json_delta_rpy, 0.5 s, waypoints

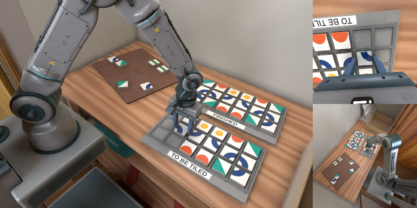R 397 -297 862, -1 0 -100, -7 100 0, 51. Base. Camera -75 -561 1456, 57 47 -67, 64 -77 0

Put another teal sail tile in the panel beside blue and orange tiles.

{"arm": {"position": {"x": 29.6, "y": 83.7, "z": 31.5}, "rotation": {"roll": -0.1, "pitch": -0.2, "yaw": 12.6}, "grip": 0.55}}
